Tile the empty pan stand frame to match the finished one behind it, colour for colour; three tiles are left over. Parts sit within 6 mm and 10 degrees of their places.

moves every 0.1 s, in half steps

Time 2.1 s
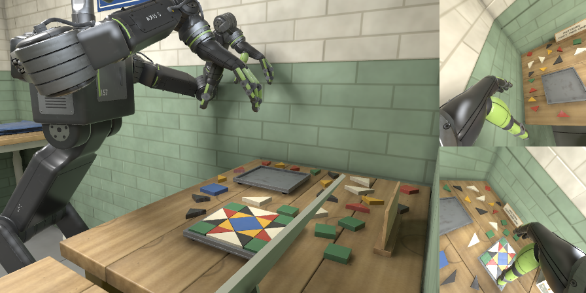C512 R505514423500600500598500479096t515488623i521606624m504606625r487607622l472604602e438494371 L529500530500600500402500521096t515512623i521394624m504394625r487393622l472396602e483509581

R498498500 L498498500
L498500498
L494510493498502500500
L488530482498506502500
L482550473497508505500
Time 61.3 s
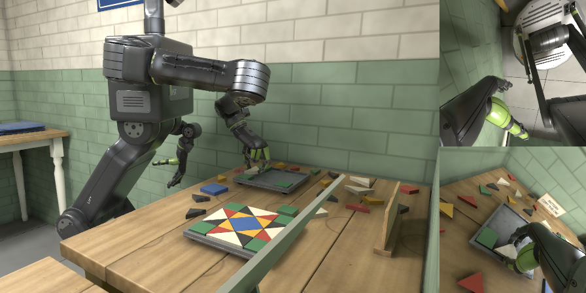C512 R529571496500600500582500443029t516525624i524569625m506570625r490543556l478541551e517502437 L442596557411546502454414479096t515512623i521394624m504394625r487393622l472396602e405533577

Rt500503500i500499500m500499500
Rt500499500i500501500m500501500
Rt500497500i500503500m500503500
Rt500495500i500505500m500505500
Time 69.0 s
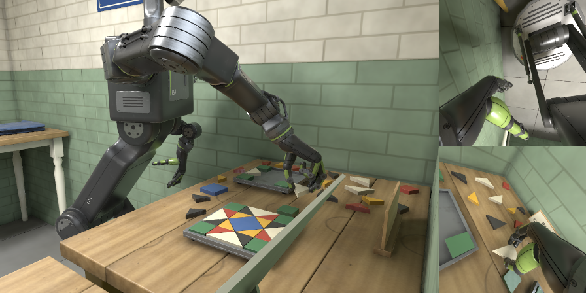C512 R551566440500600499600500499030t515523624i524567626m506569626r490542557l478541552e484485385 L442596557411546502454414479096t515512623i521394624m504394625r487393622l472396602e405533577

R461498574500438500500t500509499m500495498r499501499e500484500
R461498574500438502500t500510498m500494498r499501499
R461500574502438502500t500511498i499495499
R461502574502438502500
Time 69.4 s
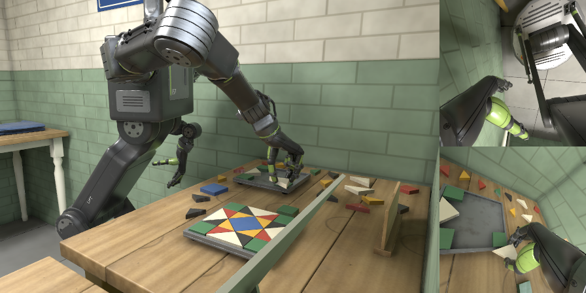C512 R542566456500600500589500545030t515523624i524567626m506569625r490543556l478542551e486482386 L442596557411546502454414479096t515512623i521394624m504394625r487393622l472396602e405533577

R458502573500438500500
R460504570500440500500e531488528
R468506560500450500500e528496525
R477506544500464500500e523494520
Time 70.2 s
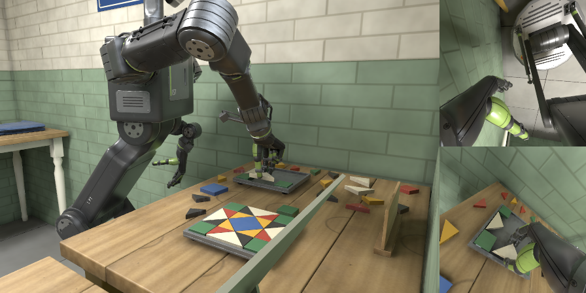C512 R533568473500600500557500582030t515523624i524567625m506569626r490543556l478542551e495478394 L442596557411546502454414479096t515512623i521394624m504394625r487393622l472396602e405533577

R500498500
hold
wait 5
R500500500500504500500
R500502500500506500500
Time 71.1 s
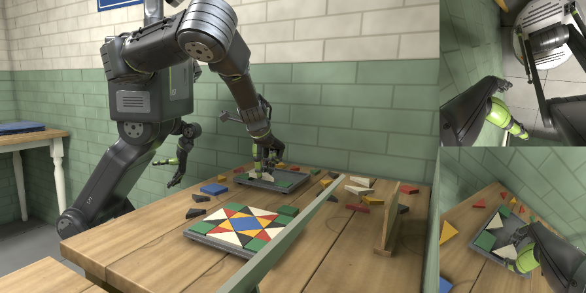C512 R533568473500600500559500581030t515523624i524567625m506569626r490543556l478542551e494479393 L442596557411546502454414479096t515512623i521394624m504394625r487393622l472396602e405533577

R500506500
R502510500
R502512500
R500510502
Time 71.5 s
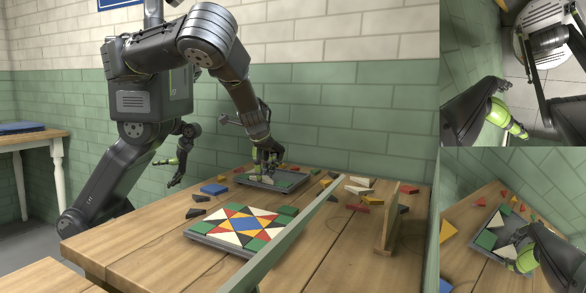C512 R533570473500600500559500581030t515523624i524567625m506569626r490543556l478542551e494482393 L442596557411546502454414479096t515512623i521394624m504394625r487393622l472396602e405533577

R500504500
R500500498t501506499i499498500
Rt500502500i500499500m500499500
Rt500499500i500501500m500501500
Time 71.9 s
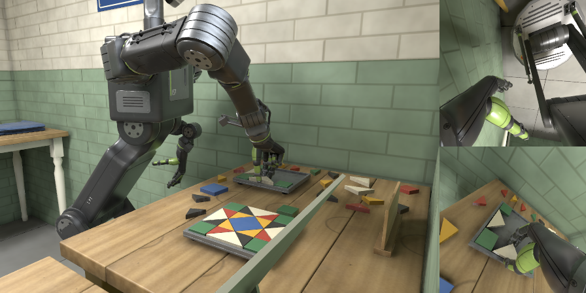C512 R533571473500600500559500581031t515522625i524568626m506569626r490543556l478542551e494483393 L442596557411546502454414479096t515512623i521394624m504394625r487393622l472396602e405533577

Rt500497500i500503500m500503500
Rt500495500i500505500m500505500
Ri500507500m500506500r500500503l500498504
Rt500498500m500504500r500499504l500499503
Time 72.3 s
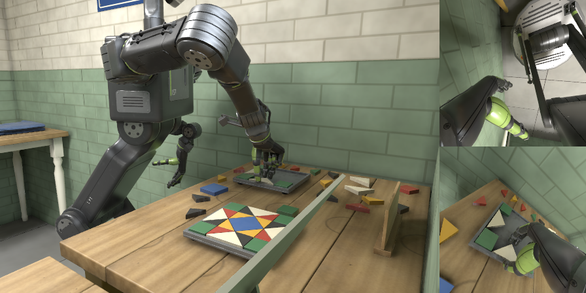C512 R533571473500600500559500581042t515518625i524574626m506575626r490542558l478541553e494483393 L442596557411546502454414479096t515512623i521394624m504394625r487393622l472396602e405533577

Rr500498507l501498506
Rr500499504l501500503
Rr500501503l500500503
Rr500500502l500500502
Rr500500502
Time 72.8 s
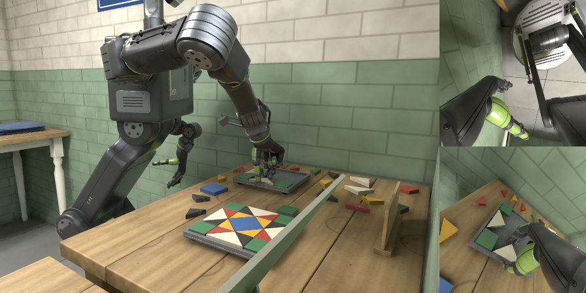C512 R533571473500600500559500581043t515518625i524576626m506576626r490541564l478540558e494483393 L442596557411546502454414479096t515512623i521394624m504394625r487393622l472396602e405533577

hold
Rr500500501l501500501
Rr500499501
hold
R500492500r500499501
R500484502t500495500i500505500m500505500
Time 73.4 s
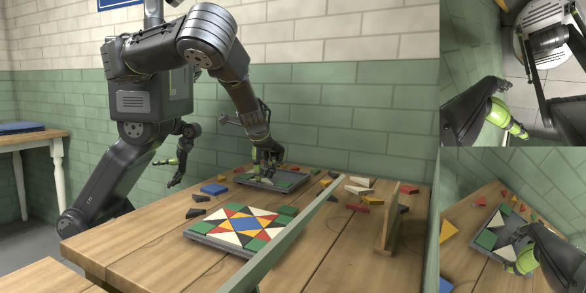C512 R533570473500600500559500581043t515518625i524576626m506576626r490540566l479540559e494482393 L442596557411546502454414479096t515512623i521394624m504394625r487393622l472396602e405533577

R504478501500502500500t500493500i500507500m500507500l500499501
R510478500500504500500
R520486496500508500500
R534496495500514500500e508498508
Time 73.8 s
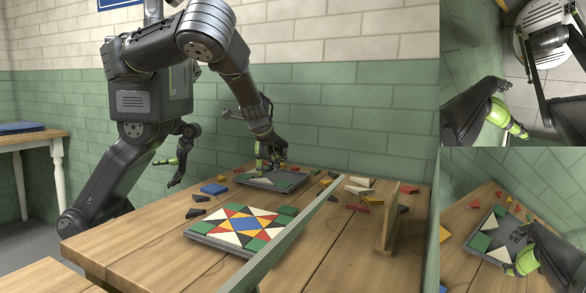C512 R536566472500600500563500578056t515511625i524582626m506583626r490540566l479539560e494479393 L442596557411546502454414479096t515512623i521394624m504394625r487393622l472396602e405533577

R568500491500526500500e518508517
R605500483500538500500e526514523
R623500481500546500500e531518530
R629498480500550500500e538520541
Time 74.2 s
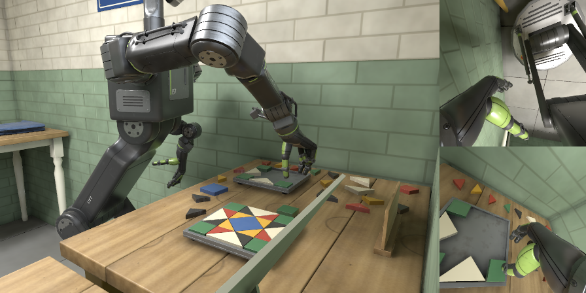C512 R559567469499600500583501556056t515511625i524582626m506583626r490540566l479539560e499481398 L442596557411546502454414479096t515512623i521394624m504394625r487393622l472396602e405533577

R629500480500550498500e542516552
R629500480500550498500e544518560
R629504480500550498500e543530566
R625506481500548498500e544532578
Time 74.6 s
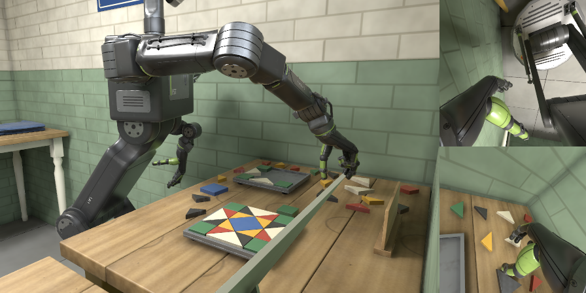C512 R587567464499600500598501521056t515511625i524582626m506583626r490540566l479539560e509486411 L442595557411546502454414479096t515512623i521394624m504394625r487393622l472396602e405533577

R603508484500540498500
R579506489500530498500
R549502491500520498500
R523502495500510498500
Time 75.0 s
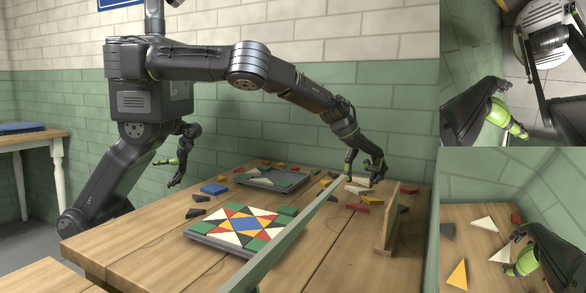C512 R602569462499600501600501501056t515511625i524582626m506583626r490540566l479539560e515493425 L442596557411546502454414479096t515512623i521394624m504394625r487393622l472396602e405533577

hold
hold
hold
hold
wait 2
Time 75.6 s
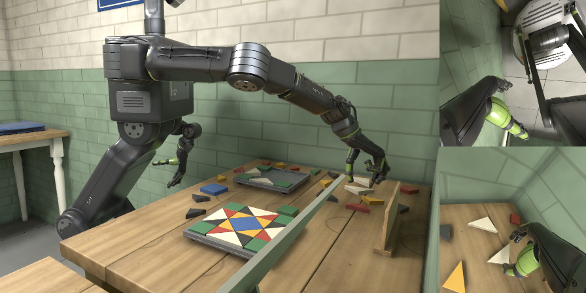C512 R603569462500600500600500500056t515511625i524582626m506583626r490540566l479539560e515494426 L442596557411546502454414479096t515512623i521394624m504394625r487393622l472396602e405533577

hold
R499498496
hold
hold
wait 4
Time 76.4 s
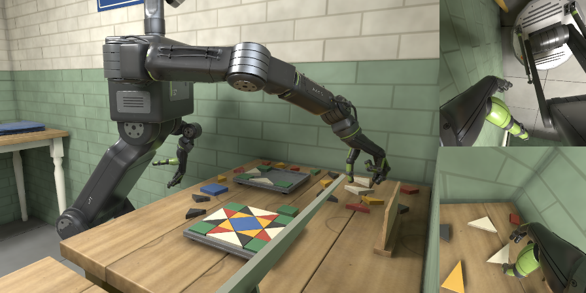C512 R603569462500600500600500500056t515511625i524582626m506583626r490540566l479539560e515494426 L442596557411546502454414479096t515512623i521394624m504394625r487393622l472396602e405533577

R498510500
R496522501
R496526501
R500522500500500498500
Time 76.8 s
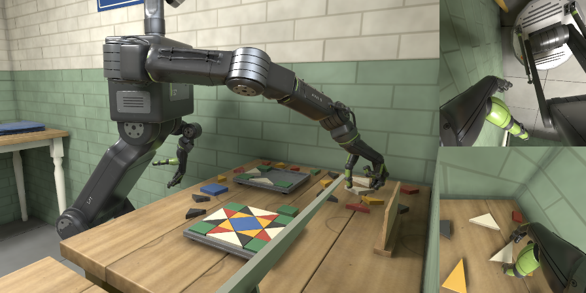C512 R602574462500600500600500500056t515511625i524582626m506583626r490540566l479539560e515496427 L442596557411546502454414479096t515512623i521394624m504394625r487393622l472396602e405533577

R500514500
R498508500
hold
R500500500
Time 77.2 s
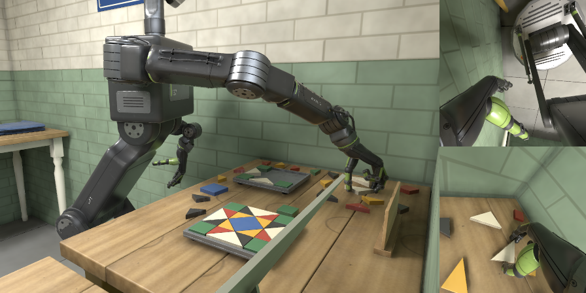C512 R602576462500600500600500500056t515511625i524582626m506583626r490540566l479539560e515498427 L442596557411546502454414479096t515512623i521394624m504394625r487393622l472396602e405533577

Rt500507500i499494500m500493500
Ri499489500m500489500
Ri500493500m500494500
Rt501500500i500494500m501494500
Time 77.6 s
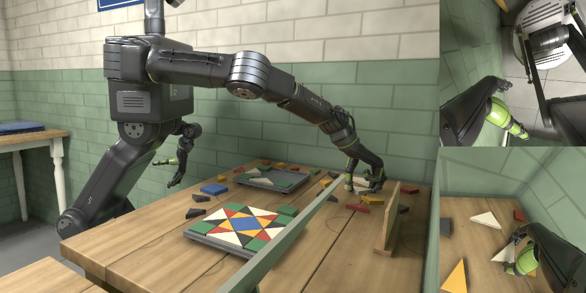C512 R602576462500600500600500500046t515515625i524575626m506575626r490540566l479539560e515498427 L442596557411546502454414479096t515512623i521394624m504394625r487393622l472396602e405533577

Rt501503500i500498500m501498499l500500499
Rt501505499i499498499r500501498l501501498
R500496498t500507499i499498499m500497499r500500497l501500497
R500490498r500500497l501500497
R498482500r500500497l500500498
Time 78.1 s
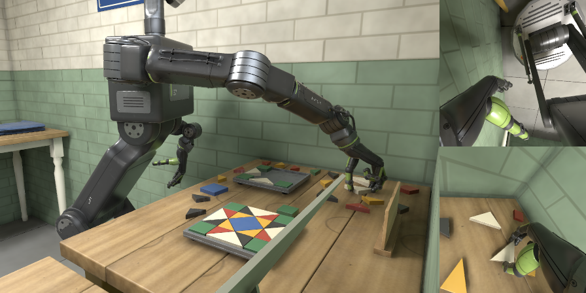C512 R602575462500600500600500500045t515515624i524575625m506575626r490540564l479539558e515497427 L442596557411546502454414479096t515512623i521394624m504394625r487393622l472396602e405533577

R495472503
R493466504e501468494
R485464507500502500500r500501499l500501499e500464492
R475468516
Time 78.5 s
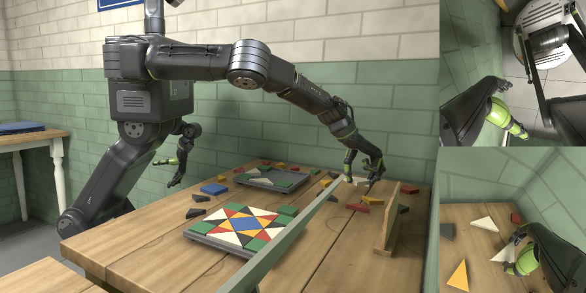C512 R601568463501600500600499500045t515515624i524575625m506574626r490541562l479539556e515491425 L442596557411546502455414479096t515512623i521394624m504394625r487393622l472396602e405533577

R450482533500504502500e494478481
R428492553500506502500e494490481
R416496563500508500500
R410496567500508500500
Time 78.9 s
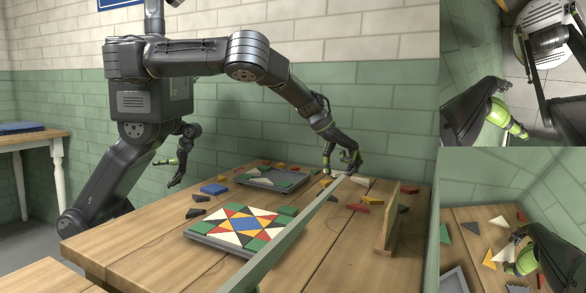C512 R586566474500600500600500495045t515515624i524575625m506574626r490541561l478540555e514488421 L442596557411546502454414479096t515512623i521394624m504394625r487393622l472396602e405533577

R410500565498508500500
R412502564498508500500e506490519
R410504567500506502500e511496530
R412506564500506502500e512504536
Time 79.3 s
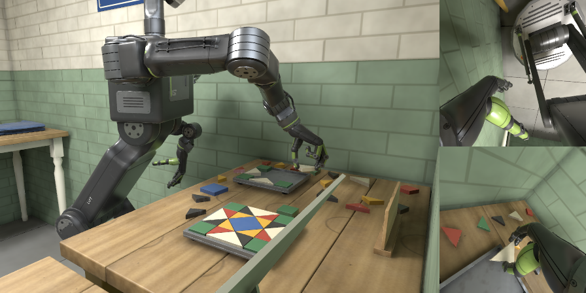C512 R567566488501600500599499490045t515515624i524575625m506574626r490541561l478540555e515486425 L442596557411546502454414479096t515512623i521394624m504394625r487393622l472396602e405533577

R428508553500506502500e512510534
R445508539500504502500e509510531 Le500502500
R468502523
R482504510500502502500
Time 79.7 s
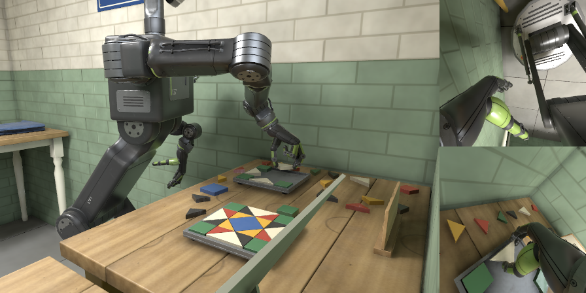C512 R554568498500600500599500486045t515515624i524575625m506574626r490541561l478540555e517488431 L442596557411546502454414479096t515512623i521394624m504394625r487393622l472396602e405533577

R495496503500502500500
hold
hold
hold
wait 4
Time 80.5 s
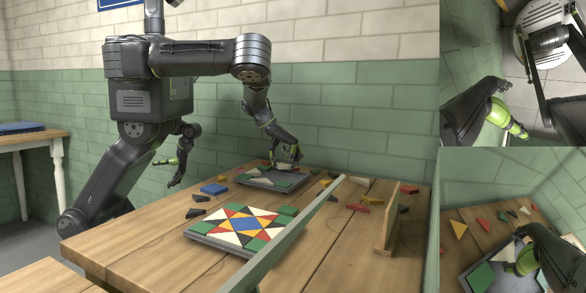C512 R553568498500600500599500486045t515515624i524575625m506574626r490541561l478540555e517488432 L442596557411546502454414479096t515512623i521394624m504394625r487393622l472396602e405533577

R502502498
R502504498
R502506498
R502510500
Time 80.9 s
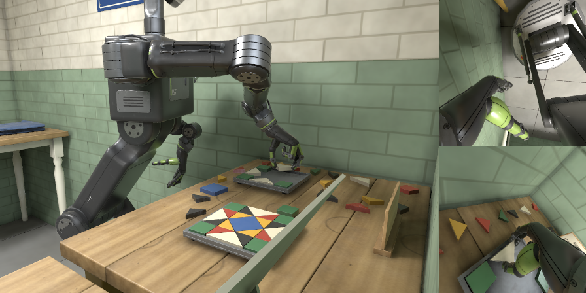C512 R554569498500600500599500486045t515515624i524575625m506574626r490541561l478540555e517489432 L442596557411546502454414479096t515512623i521394624m504394625r487393622l472396602e405533577

R500510500
R500508498
R500504500
R498500502
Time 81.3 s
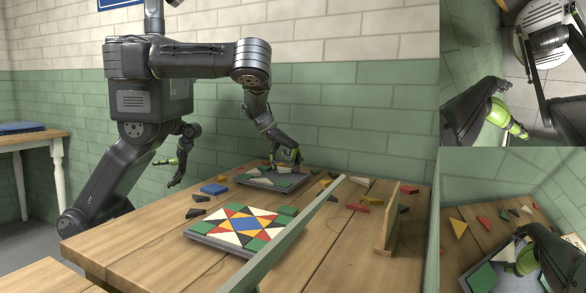C512 R554571498500600500599500486045t515515624i524575625m506574626r490541561l478540555e517491432 L442596557411546502454414479096t515512623i521394624m504394625r487393622l472396602e405533577

R496498501t500503500i500499500m500500499r500500501l501500501
R494498499t500499500i500503500m500504500r500500502l500500502
R496498499t500497500i500506500m500507500r500501503
R496498499r500500502l500500502
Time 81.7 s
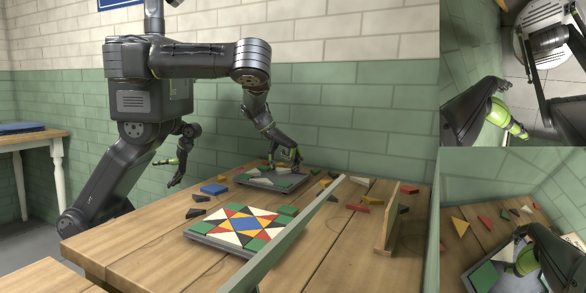C512 R553571499500600500599500486051t515514624i524579625m506579626r490541563l478540557e517491432 L442596557411546502454414479096t515512623i521394624m504394625r487393622l472396602e405533577

Ri499504500m500505500r500500502l500500502
Rt500495500i500505500m500505500
Rt500495500i500505500m500505500r500499501
Rr500499501l500499501
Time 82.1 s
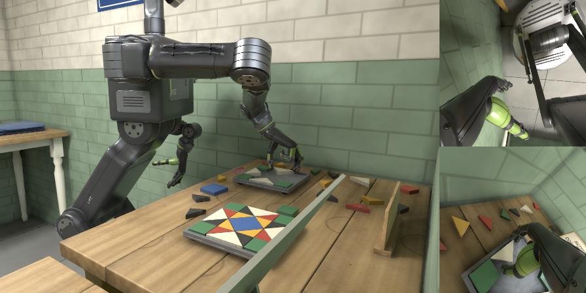C512 R552571499500600500599500486062t515509624i524585625m506585626r490541565l478540559e517491432 L442596557411546502454414479096t515512623i521394624m504394625r487393622l472396602e405533577

hold
hold
Rl501500500
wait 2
R500492498
R500484500t500506500i500494500m500494500
R504478499t500512500i500488500m500488500
